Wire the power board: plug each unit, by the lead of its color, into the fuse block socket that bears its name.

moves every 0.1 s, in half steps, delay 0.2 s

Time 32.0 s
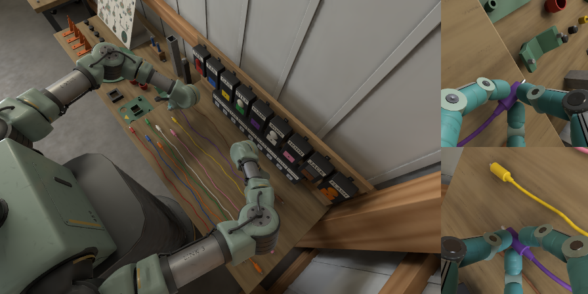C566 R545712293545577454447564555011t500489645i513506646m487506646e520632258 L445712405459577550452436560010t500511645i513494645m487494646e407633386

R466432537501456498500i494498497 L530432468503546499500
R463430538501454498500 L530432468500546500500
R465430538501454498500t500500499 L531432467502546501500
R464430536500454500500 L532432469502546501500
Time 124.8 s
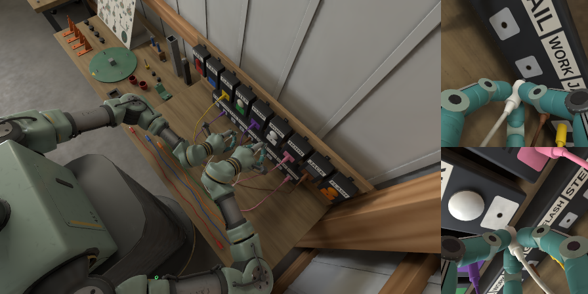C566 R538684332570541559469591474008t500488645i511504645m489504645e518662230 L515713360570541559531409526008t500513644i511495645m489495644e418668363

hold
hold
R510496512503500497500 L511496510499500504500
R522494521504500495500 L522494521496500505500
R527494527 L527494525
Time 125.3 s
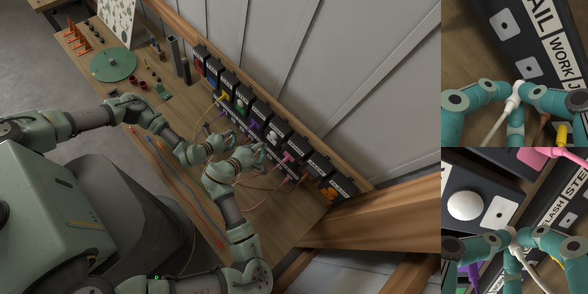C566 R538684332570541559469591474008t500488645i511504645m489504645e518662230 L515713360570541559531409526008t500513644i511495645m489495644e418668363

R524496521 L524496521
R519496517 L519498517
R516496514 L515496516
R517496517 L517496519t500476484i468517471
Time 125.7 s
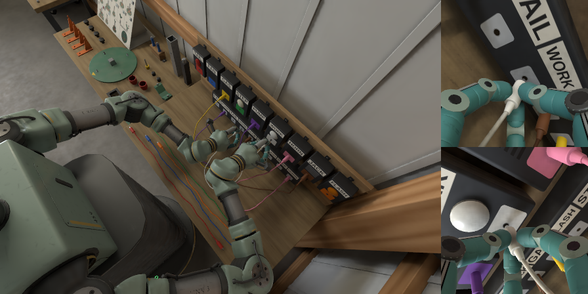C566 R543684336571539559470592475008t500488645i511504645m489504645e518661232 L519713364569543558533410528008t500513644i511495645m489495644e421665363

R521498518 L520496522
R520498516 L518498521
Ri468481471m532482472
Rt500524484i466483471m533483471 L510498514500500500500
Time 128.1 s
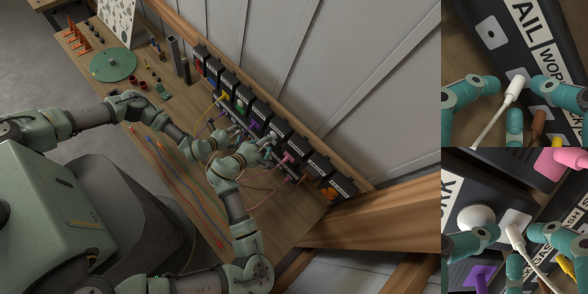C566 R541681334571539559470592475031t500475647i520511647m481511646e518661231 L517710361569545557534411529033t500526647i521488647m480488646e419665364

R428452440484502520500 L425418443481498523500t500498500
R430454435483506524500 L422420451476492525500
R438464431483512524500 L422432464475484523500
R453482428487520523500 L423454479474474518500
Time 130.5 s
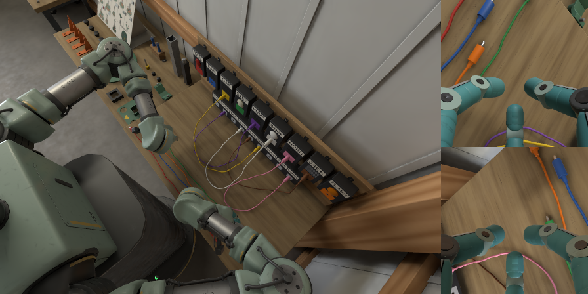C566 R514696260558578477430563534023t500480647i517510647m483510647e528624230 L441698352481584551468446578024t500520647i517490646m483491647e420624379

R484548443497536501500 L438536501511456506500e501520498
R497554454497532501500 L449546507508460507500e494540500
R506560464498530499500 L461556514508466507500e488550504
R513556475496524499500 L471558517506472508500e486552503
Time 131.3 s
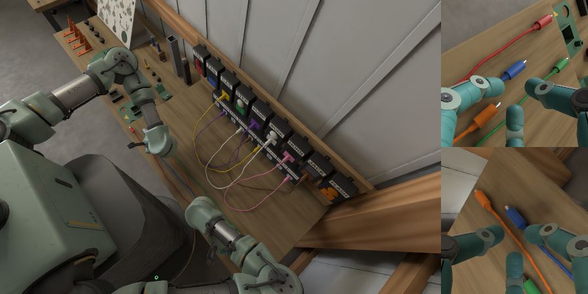C566 R514713246547576455445565553024t500480647i517510647m483510647e527635226 L426713354455577545446436554024t500520647i517490647m483490646e419633378

L498498499
hold
hold
R510512491500508500500 L486512510500508500500
R519524481500514500500e496526464 L476526521500514500500
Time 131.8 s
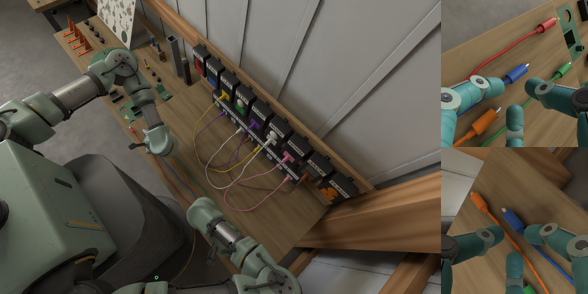C566 R514714245546576455445564553024t500480647i517510647m483510647e527635225 L425714354454577545445436553024t500520647i517490647m483490646e419634378

R527534473500518500500 L467536527500516500500
R524532475500516500500 L469534527500514500500
R519528481 L476530521500510500500
R511524487 L482526515
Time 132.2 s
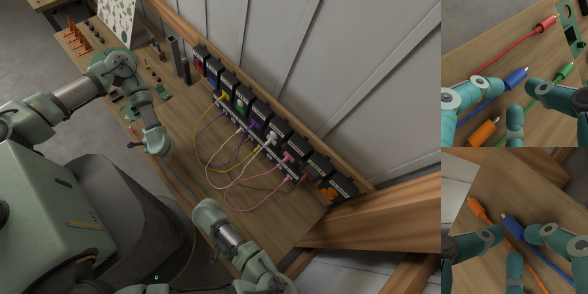C566 R517718242543577452449564557024t500480647i517510647m483510647e526640219 L422718357457577548449436557024t500520647i517490647m483490646e414639381

R505516491500502500500
L494512504
Rt500506500i497501501m502501502 Lt500494500i498498502m502498502
Rm502502502 Lm502498502
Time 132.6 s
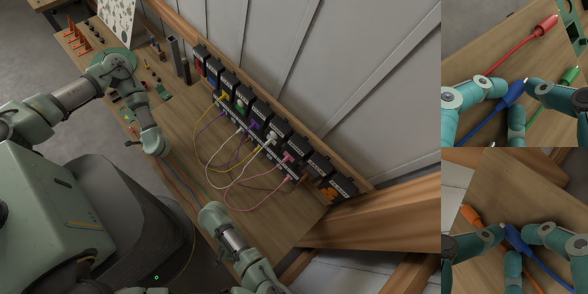C566 R519721241541577451451564559020t500480647i516506645m484506645e525641217 L420721359459577549451436559020t500520647i515494644m484494645e412641382

Rt500506500i497502502m502502502 Lt500494500i498497502m502497502
Rt500502499i500504501m499504501 Lt500498499i500495502m499496502
Rt500506497i495501499m504502499 Lt500495497i497497499m503498499
hold
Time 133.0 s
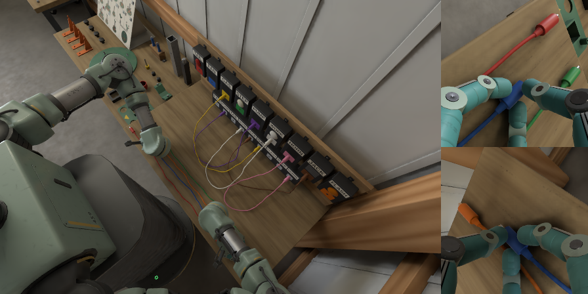C566 R519722241541577451451564559014t500484648i513504645m486504645e525641217 L420722360459577549451436559014t500517648i514496645m487496645e412641382

hold
Li497497500
hold
hold
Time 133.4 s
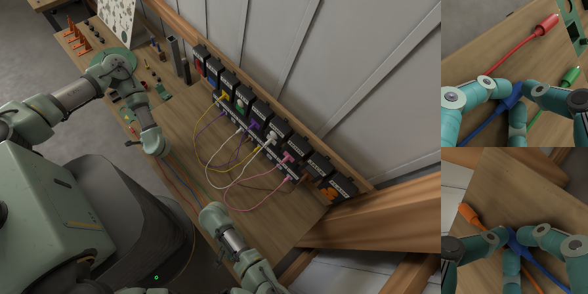C566 R519722241541577451451564559012t500485647i513504645m487504644e525641217 L420722360459577549451436559013t500516646i514496644m487496644e412641382

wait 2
R499496497 L498494499
R496478499 L499476497
R496462501 L502460494
R493452502m504500499 L503450492e509460503
R492458504 L500458494e506472502
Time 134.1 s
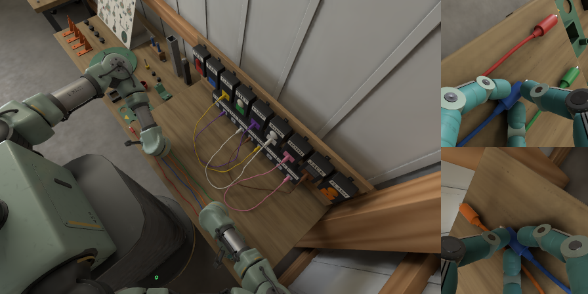C566 R519720240541577450451564559011t500489645i513505646m487506645e526639217 L420720360458576549451436559012t500513645i514494645m487494645e412639382

R493472502 L498474495
L498488499
hold
hold
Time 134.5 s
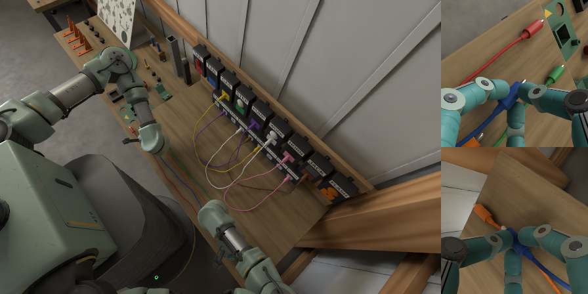C566 R519715241541577450451564559010t500489645i513506646m486506645e527636218 L420714359459577549451436559012t500512645i514493645m487494645e413635382

L498498499
R496494505500498500500t500502500i495499498m505499498 L500496500500502500500t500499500i496501499m504501499
R494480530500488500500i494498498m506498498 L508482507500510500500t500498499i495501498
R491462561501476498500t500502499i494498497 L522468516500522500500m505501498
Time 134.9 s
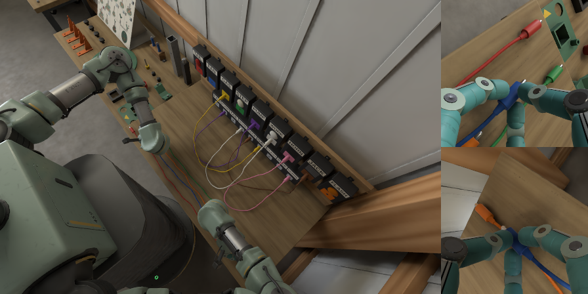C566 R519714241541577450451564559010t500490645i513506646m487506645e527635218 L420714359458577549451436558012t500512645i514493645m487494645e413634382

R489444591501464498500m506498498 L536452525500532500500
R486434610501456498500 L542442532501540498500
R485428620498452499500m507498497e495460598 L545438535503542499500
R484426622499452497500e490464592 L547436536503544499500
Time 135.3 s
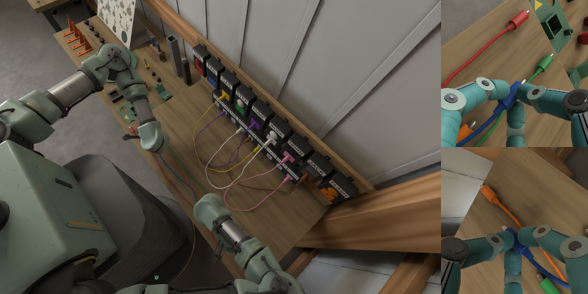C566 R518708251548577457444564552009t500491644i512505646m487506646e527630229 L425709362465577554458436564011t500511644i513494645m487494645e413629383

R485428620499452497500e487466584 L547434534502544501500
R485428620501452498500i493499497 L547434534502544501500
R485428618501452498500 L547434534503544499500e460484524
R487426621501450498500 L547436536503544499500
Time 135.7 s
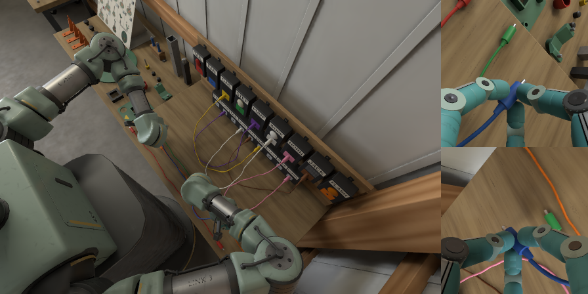C566 R516697272558576471432565534009t500491644i512505646m487506646e525623244 L433698368480576562476435572011t500511644i513494645m487494645e410622385

R487428619501452498500e483466553 L547436536503544499500
R487428621500452500500m507499497 L549434536502544501500e454488522
R489428621501454498500 L550434537500544500500e450494522
R489432621501456498500 L554432538500544500500
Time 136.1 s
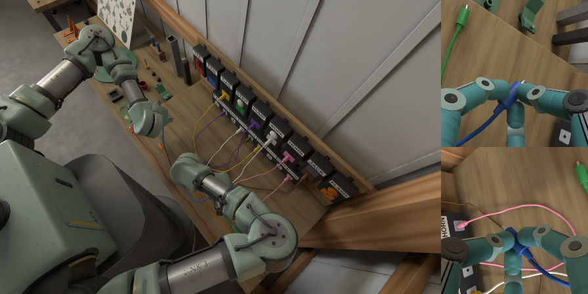C566 R514686291564576487426565516009t500491644i512505646m487506646e523618252 L441689374494576565492435575011t500511644i513494645m487494645e404621388

R490434622501458498500 L557432542503544499500
R492434623501460498500 L559430544503544499500
R492436623501462498500 L562428547503544499500
R494436623501464498500i493500497 L565426551503544499500
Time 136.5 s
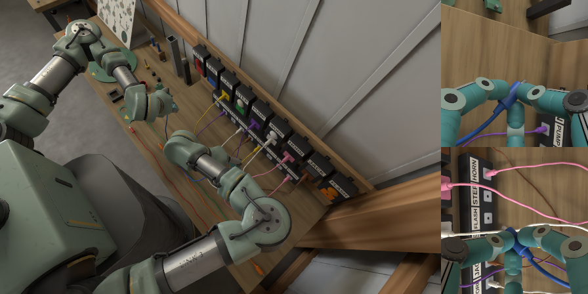C566 R512674315566575505425566494009t500491644i512505646m487506646e519617261 L452677382513576564514435574011t500511644i513494645m487494645e394621392

R494438625503464499500t500500501 L570422553503544499500
R494440625503466499500e465554557 L574420554503544499500e482534504
R494440623503466499500e459556562 L578420555503546499500e496532499
R494440623501466498500 L577422557503544499500e503524497
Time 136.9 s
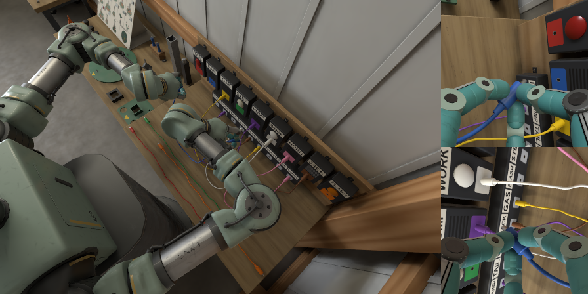C566 R511663337563575519428566479009t500491645i512506646m487506646e515621270 L464665391529575559531434568011t500511644i513494645m487494645e388625394

R497442622501466498500 L573432556503542499500e515514495
R499446616501466498500 L567444550503538499500
R509462599501470498500 L560468545503534499500
R522480580503472499500 L555488541503528499500
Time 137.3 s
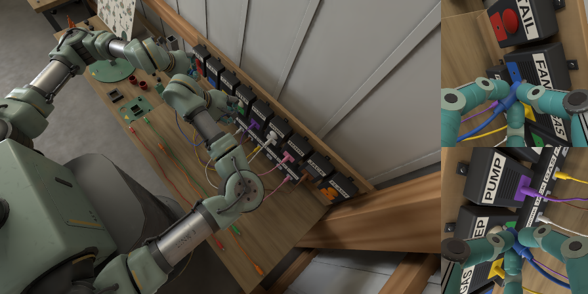C566 R510654359559575531434566465009t500491645i512506646m487506646e506627281 L477653401542575551547434559011t500511644i513494645m487494645e389628393

R535498557503476499500 L547506534503522499500
R540512542503478499500 L537514526503516499500
R532520524503484499500 L523518513502510501500
R519522511 L511518506
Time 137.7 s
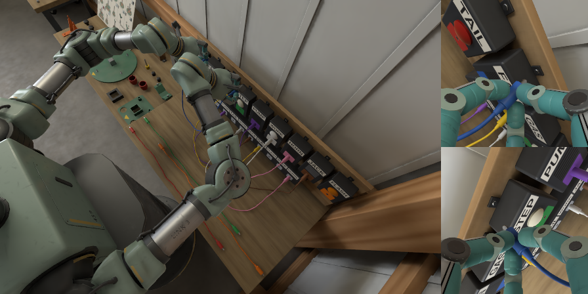C566 R514651373553575539440566455009t500491645i512506646m487506646e502629285 L486652408550575544555433550011t500511644i513494645m487494645e392631392

R508522503 L503520499
R501522498501498498500m508499497 L499520497
R499516496
hold
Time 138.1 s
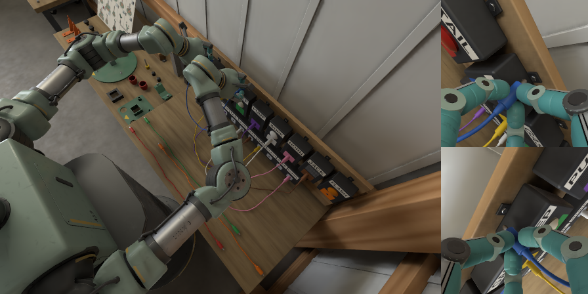C566 R517655376551575542442567452009t500491645i512506646m487506646e503631285 L489655410551575543557433548011t500511644i513494645m487494645e392633392

Rt500500499
hold
Ri494499498
hold
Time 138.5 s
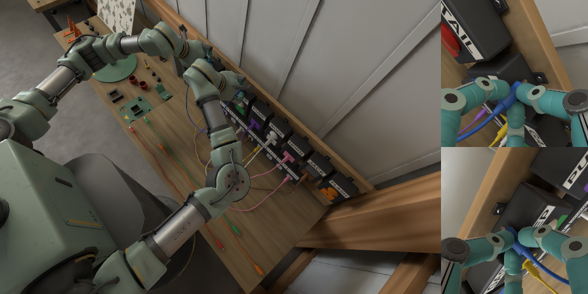C566 R517657376552574543443567452009t500491645i512506646m487506646e503632284 L488657410551574543557433548010t500511644i513494645m487494645e392634392

hold
Rt500501500
R499502496503500497500i496500498m504500498 L499500497504500495500i497501499m503501499
R496504494511502487500t500501500i499500500m501500500 L499504496511500487500i499500500m501500500
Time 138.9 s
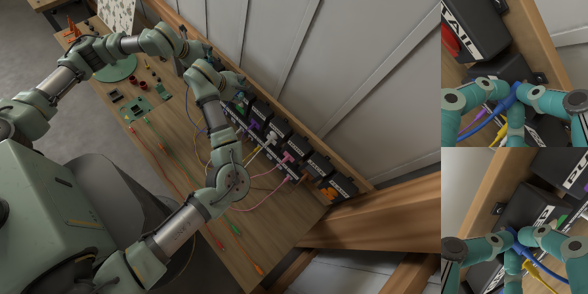C566 R517657376552574543443567452009t500490644i513505646m487505646e503632284 L488657410551574543557433548010t500511644i513494645m487494645e392634392

R494508492519502477500t500499500i501501500m499501500 L496508494519498477500t500501500i501499500m499500500
R493512491523502470500t500497500i502501500m498501500 L496510492525498471500
R494514492526500469500 L496512492527498467500
R496516494527500467500i501501500m499501500 L496512492529498468500
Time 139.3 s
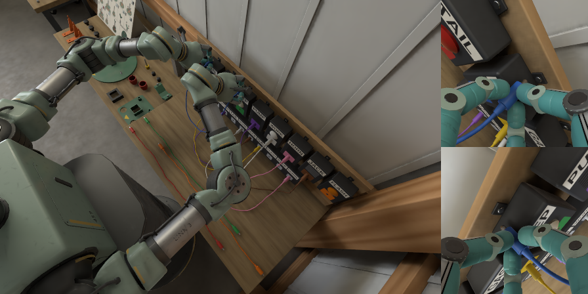C566 R517657375558567547449575457011t500490645i514505646m486505646e504636282 L488657410557567548551426543012t500512644i514494645m486495645e388638392

R496514494525500473500m500501500 L496510492525498473500i499500500m501499500
Rm501500500 L498508495517498483500t500498499
R497506497507500492500t500502499 L499504496508500490500t500497499
hold
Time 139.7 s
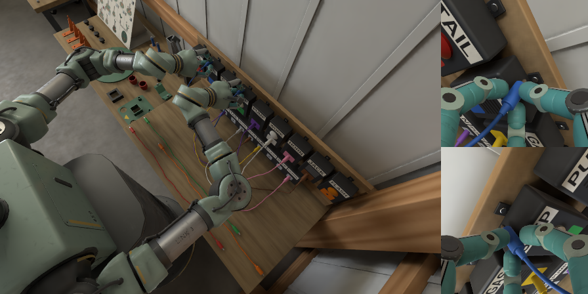C566 R516659375568548556463588470015t500486645i515506646m485506646e505643279 L488658409566548558536412532014t500514645i514493645m486494645e382647391

Rt500504498 Lt500496499
hold
Rt500498501i496500501m503500501 Lt500503501i497500501m502500501
Rt500497502
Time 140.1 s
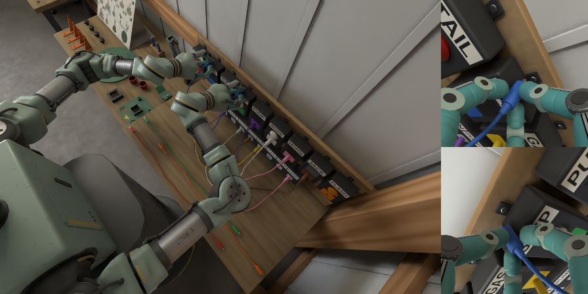C566 R516659375569545557465589471015t500486645i515506646m486506646e505643279 L488658409567545559534411530014t500513645i514493645m487494645e382647391

Rm504500501 Lt500503501i501498501m503500501
Rt500505498i494498497m506498497 Lt500493497i491504495m509504495
Rt500508497i493498496m506498496 L503502499t500480490i477512484m522511485
Rt500510496i491496495m509496495 Lt500471482i466519471m532517472
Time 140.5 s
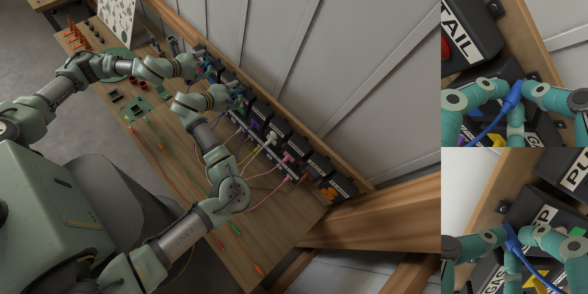C566 R516659375569545557465589471014t500483647i513505647m488505647e505643279 L488658409567545559534411530014t500516646i514493646m488494646e382647391

Rt500510496i491496496 Lt500472481m531517472
R501500496t500511496i490495495m510495495 Lm531516473
Rt500511495i489494494m511494494 L499500496t500474482
R501498496t500512494i488493493m512493493 L499498496
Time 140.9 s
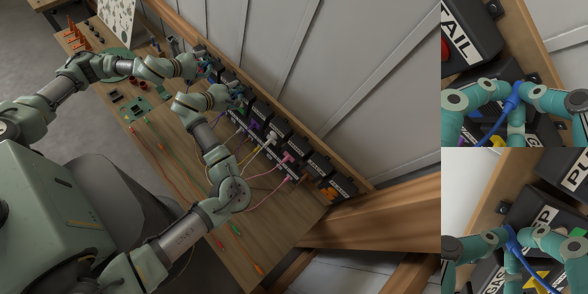C566 R516659375569545557465589471011t500485646i512505646m489505646e505643279 L488658409567545559534411530008t500513645i511495645m490496644e382647391

R496494494t500512494i487492493m513493493 L498494495
R485486488501502503500t500513494i487491492m514492492 L494488492
R466484477505500504500t500514493i486490491m515491491 L488482487498500499500
R434490464511500506500i485490490m516490490 L480482480495500496500
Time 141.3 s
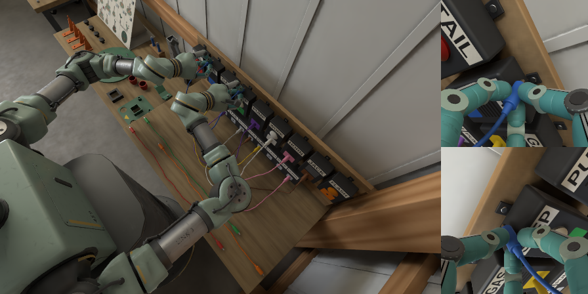C566 R516659375569545557465589471010t500486646i511505646m489505646e505643279 L488658409567545559534411530008t500512644i511495645m490496644e382647391

R410508460514500507500t500515492i483489489 L470486472493500491500
R397536472517500510500i482489488m517489489 L460494464488500487500
R393564490517502510500t500516491m518489488 L455502460485500484500
R395582503519502513500t500517490i481488487m519488487 L457516459483500481500
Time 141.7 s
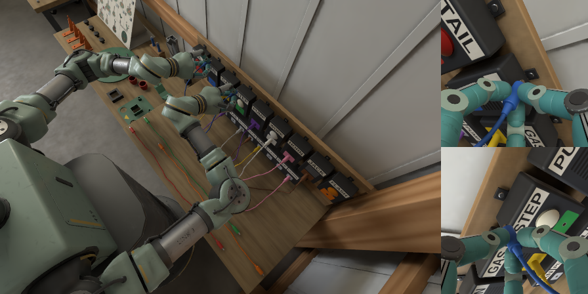C566 R505658370567544559462589476010t500486646i511505646m489505645e502651278 L485656406569545557531411533008t500512644i511495645m490496644e378647392

R399592510519500513500t500518490i480488486 L464532464481502481500
R408596514519500513500t500519489i479487485m520487486 L473548467481502481500
R421600519519500511500i478486484m521487485 L480560472481502481500
R440606525519500511500t500520488i477486483m522486484e457540506 L487564476483500481500
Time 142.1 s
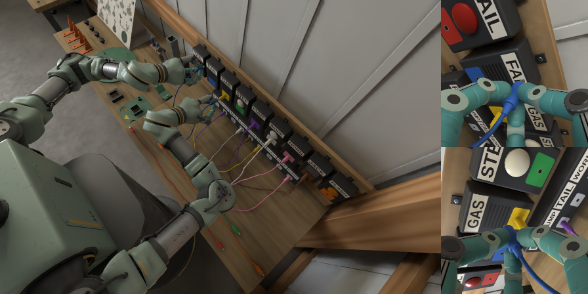C566 R488672371564543564455588486009t500486646i511505646m489505645e492664281 L478660400574543553522412541008t500512644i511495645m490496644e369652391

R463612533519500511500e468526506 L493562483485500484500
R486620540519500513500t500522487i476485482m523485482e474518508 L501554490488500487500
R503618546517500512500t500522486i475485481m524485481e473514510 L507548498491500490500
R513604547516498510500t500522487i472486479m527486479e473508516 L511542504493500491500
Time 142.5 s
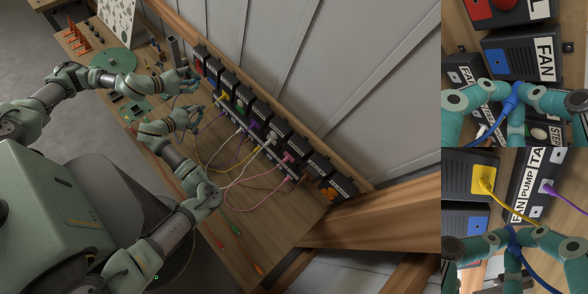C566 R478688375562540567450587495009t500486646i511504645m489504645e486669281 L476669397578540549514414549008t500512644i511495645m490496644e364658388

R523584549513498507500t500523486i471486478m528486478 L516538510494500494500
R531562551i471485477m529485477 L517536512494500494500
R537542551503500503500t500524485i470484476m529484476 L519532511496500494500
R538528550t500524484i469483474m530484475 L516528510
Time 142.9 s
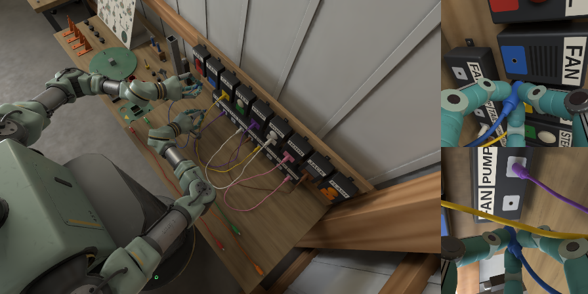C566 R480708385560537571445583503008t500487645i511505645m490505645e480671284 L478678398580538546509416554008t500512644i511495645m490496644e363663385

R533518539t500525484m531483474 L513520507497500497500
R520508522t500526483i468483472m531483473 L508510503
Rm532483472
Rt500527482i467482470m533482471
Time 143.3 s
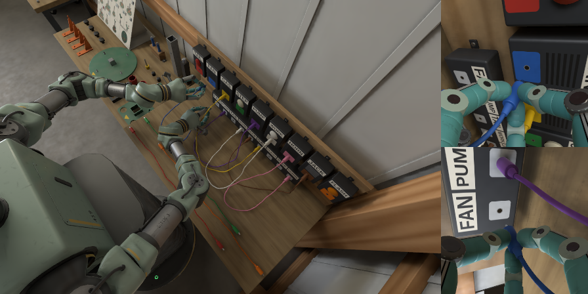C566 R486714393560537571444583504008t500487645i511505645m490505645e476668289 L481683400581537546507417556008t500512644i511495645m490496644e364666384

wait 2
Ri466481470m533482470
Lt500475483i469519472
hold
R502498494 L501494496
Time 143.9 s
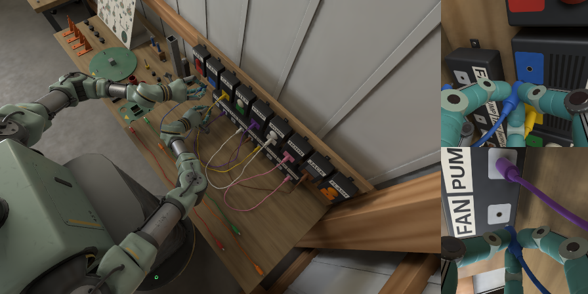C566 R487714394559537571444583503008t500488645i510505645m490505645e476668289 L481684400581537545506417556008t500512644i511495645m490496644e364666384

hold
hold
R499496496
hold
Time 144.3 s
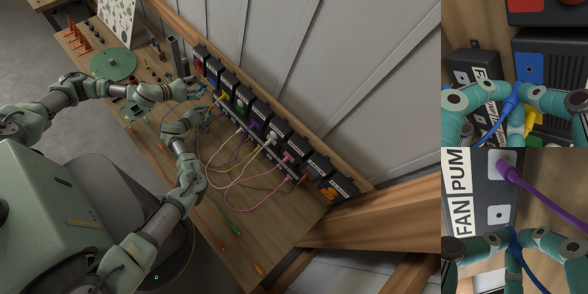C566 R487714393559537571444583503008t500488645i510505645m490505645e476668289 L481683400581537545506417556008t500512644i512495645m490496644e364666384

hold
R506496502503504497500 L511496506499498504500
R512496508506506494500 L521494514496498505500
R517496512507508492500 L527492518495496507500
R519496513506508494500 L524494517
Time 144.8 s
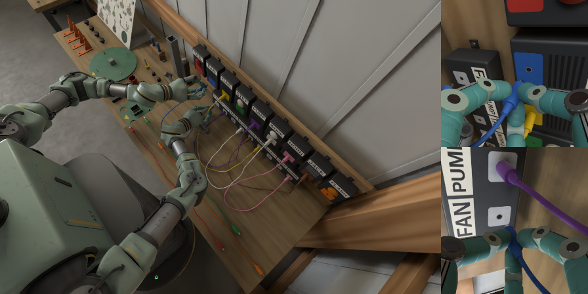C566 R488714394561535571445584505008t500488645i510505645m490505645e475669290 L483683401580538546507418557008t500512644i512495645m490496644e366665385

R517494510 L521494514
R518494509 L515498512
R519494507 L516496510
R521496507 L516496510
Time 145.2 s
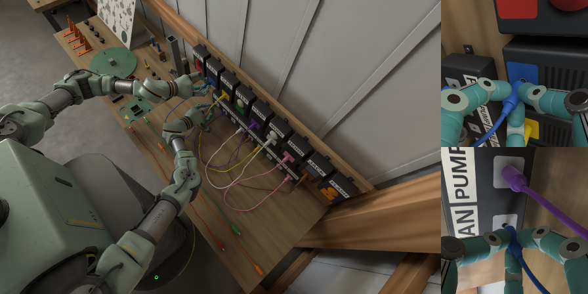C566 R491714397564532570448585510008t500488645i510505645m490505645e471668292 L486683404579541546508419558008t500512644i512495645m490496644e370664385

R524498509 L519498513
R526498509 L521498514
R524498509 L519498513500500500500
hold
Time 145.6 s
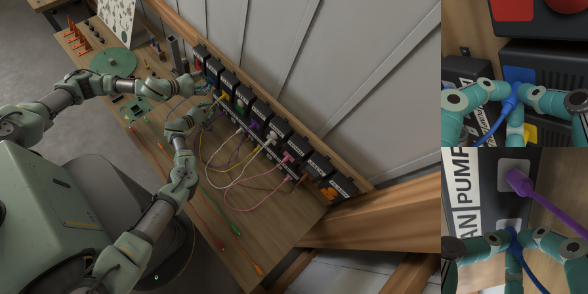C566 R493714398564532570448585509008t500488645i510506645m490505645e470667294 L488683406579541546508419558008t500511644i512495645m490495644e372663385

Lt500477485i468519472
hold
hold
R507498498 L504498501
R499498496t500520488i473484479m526485480 L497496497t500482489i474515480m524514481
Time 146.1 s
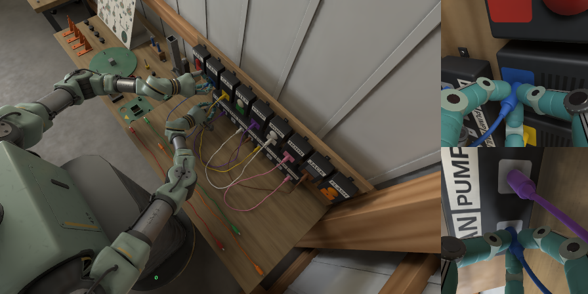C566 R493714398564532570448585509008t500488645i511506645m490506645e469667294 L488683406579541546508419559007t500511643i512494645m490494644e373663385

R498496495t500507497i490494495m510494495 L497496497t500494497i490506495m509505495
Rt500499500i500501500m500501500 Lt500501500i500499500m500499500
Rt500498500i501501500m499501500 Lt500502500i501499500m499499500
Rt500498499i502502499m498502499 Lt500503500i502499500m498499500
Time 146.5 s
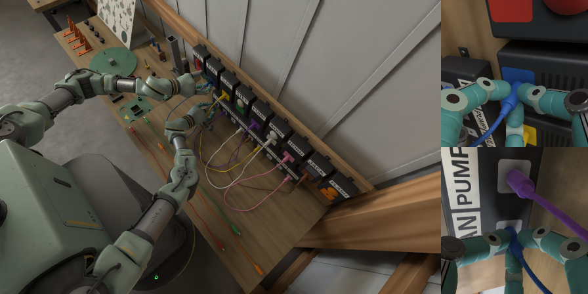C566 R492714398564532570448585510010t500487645i512506646m489506645e470667293 L488683406579541546508419558010t500512644i513494645m489494645e372663386

Rt500497499i503502499m497502499 Lt500504500i503498500m497498500
Rt500492500i507504500m493504500 Lt500508502i505496501m493496501
Rt500492501m492505501 Lt500507502i505496501m493496501
Rt500495502m495503502 Lt500508503
